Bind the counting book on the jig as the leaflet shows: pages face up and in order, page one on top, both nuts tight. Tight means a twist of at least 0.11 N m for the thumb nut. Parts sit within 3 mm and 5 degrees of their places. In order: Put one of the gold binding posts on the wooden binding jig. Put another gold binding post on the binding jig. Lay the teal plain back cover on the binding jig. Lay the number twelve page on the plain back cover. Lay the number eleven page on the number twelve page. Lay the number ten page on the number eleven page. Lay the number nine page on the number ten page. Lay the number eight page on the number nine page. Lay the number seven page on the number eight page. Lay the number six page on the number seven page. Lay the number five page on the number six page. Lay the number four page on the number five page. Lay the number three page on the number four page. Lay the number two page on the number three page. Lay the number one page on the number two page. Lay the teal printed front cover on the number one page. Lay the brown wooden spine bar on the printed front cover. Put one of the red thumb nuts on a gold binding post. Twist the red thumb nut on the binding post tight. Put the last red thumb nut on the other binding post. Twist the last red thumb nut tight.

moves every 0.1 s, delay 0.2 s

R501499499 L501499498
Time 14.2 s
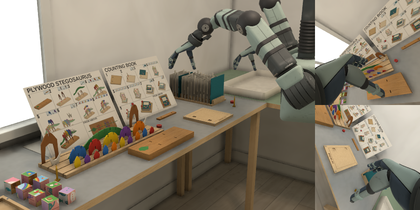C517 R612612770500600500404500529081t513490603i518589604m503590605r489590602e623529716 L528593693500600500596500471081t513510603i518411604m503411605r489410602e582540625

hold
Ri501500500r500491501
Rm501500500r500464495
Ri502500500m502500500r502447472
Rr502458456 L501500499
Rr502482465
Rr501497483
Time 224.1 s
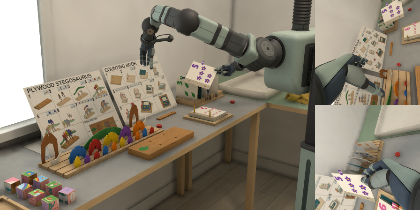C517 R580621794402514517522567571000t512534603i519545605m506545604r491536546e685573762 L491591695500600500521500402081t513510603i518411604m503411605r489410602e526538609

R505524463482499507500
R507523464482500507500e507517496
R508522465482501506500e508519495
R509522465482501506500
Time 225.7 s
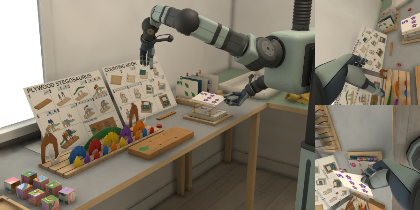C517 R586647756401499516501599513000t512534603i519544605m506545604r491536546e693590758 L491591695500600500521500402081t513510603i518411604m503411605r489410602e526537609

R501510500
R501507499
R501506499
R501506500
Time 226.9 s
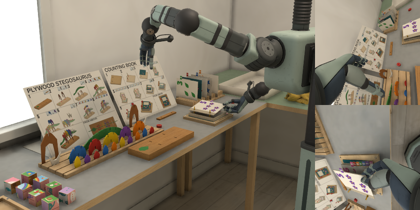C517 R586657756401503517505599511000t512534603i519544605m506545604r491536546e689594757 L491591694500600500521500402081t513510603i518411604m503411605r489410602e526537609

R499501496507501490500t501500500i500501500m500501500
R499500497504502486500
R499499498499502485500t500500499i500501499m500501499
R500499499496503484500t500499500i500501500
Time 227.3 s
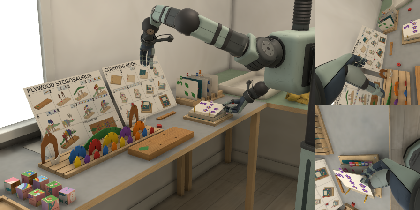C517 R586657755402509518512598517000t512533604i519545605m506545605r491536546e687594758 L491591695500600500521500402081t513510603i518411604m503411605r489410602e526537609

R501500500495503484500t500499499e472490503
R501500500495503484500
R502501501494503485500
R506502502494502490500t500501500
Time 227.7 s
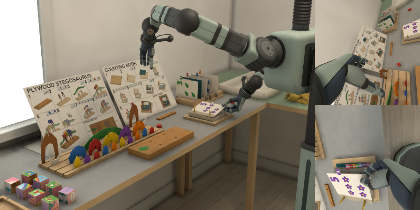C517 R585658755408533521535593512002t512532603i520547605m506546604r491536546e676588760 L491591695500600500521500402081t513510603i518411604m503411605r489410602e526537609

R512504504494501496500
R518505507495501501500
R522504508496500503500
R520498511500499501500m500501500
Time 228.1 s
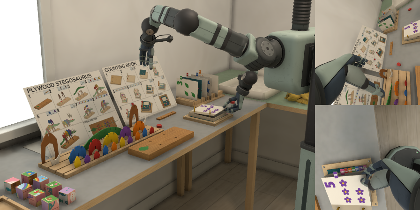C517 R588660756414548520549587502002t512532603i520547605m506546604r491536546e671586761 L491591694500600500521500402081t513510603i518411604m503411605r489410602e526537609

R516492516504498498500t500499501i500501500m500502501r500499503
R509490524509496495500t500498501i500502500m499502501r500499504e504492502
R504490531513495493500t500498501m499502501r501499504
R502490535515495492500r501499505
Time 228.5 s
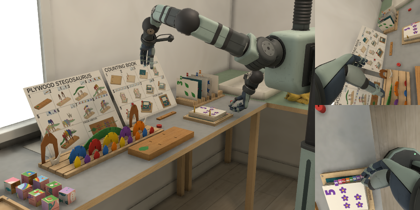C517 R596659761414547519548588502002t512532603i519547605m506547604r491536547e680584761 L491591695500600500521500402081t513510603i518411604m503411605r489410602e526537609

R502491534515495492500t500499500r500499505
R501490533515495492500
R500489533515496491500r500500502
R498488533516497491500
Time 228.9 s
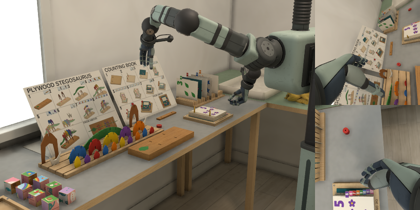C517 R597655776418553522557579524006t512530604i519549605m505549605r492534553e678579762 L491591695500600500521500402081t513510603i518411604m503411605r489410602e526537609

R498489531516497492500
R497489531516496492500
R497489530515496492500
R496489529515497492500
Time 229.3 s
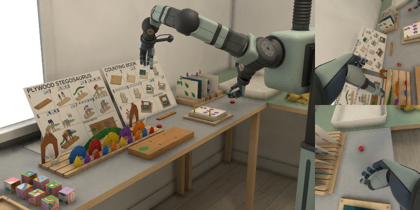C517 R597650791424557531565562544006t512530604i519549605m505549605r492534555e671575762 L491591694500600500521500402081t513510603i518411604m503411605r489410602e526538609

R495489529516497492500
R494489527516497492500e484501498
R494490526516497493500
R494491526515496493500
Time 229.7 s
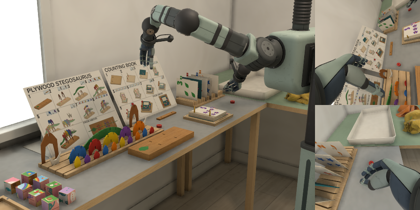C517 R595646805430559540569541560006t512530604i519549605m505549605r492534555e664573762 L491591695500600500521500402081t513510603i518411604m503411605r489410602e526538609

R493491525515496494500
R491492523516496494500
R491493520516496494500
R493494515512496496500
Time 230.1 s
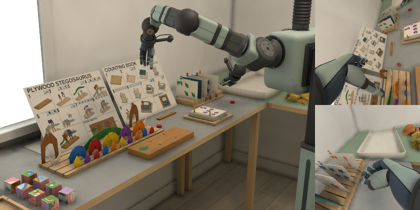C517 R591642817433556549568518571006t512530604i519549605m505549605r492534555e658573760 L491591695500600500521500402081t513510603i518411604m503411605r489410602e526538609

R495496511508497498500
R498497506505499499500
hold
hold
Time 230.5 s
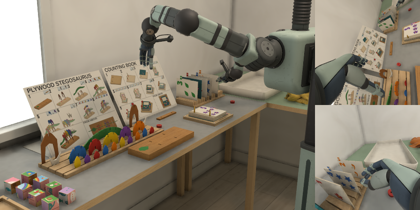C517 R588639824434551556565500576006t512530604i519549605m505549605r492534555e652573758 L491591694500600500521500402081t513510603i518411604m503411605r489410602e526538609

hold
hold
hold
R502500499
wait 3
R497501504
R492502507
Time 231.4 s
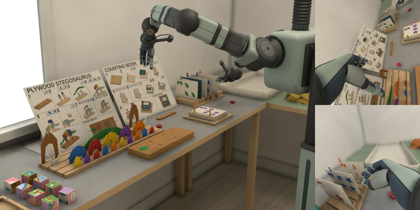C517 R587639825435550557564498576006t512530604i519549605m505549605r492534555e652574758 L491591694500600500521500402081t513510603i518411604m503411605r489410602e526538609

R492502506
R493501505
R492500506
R492500507
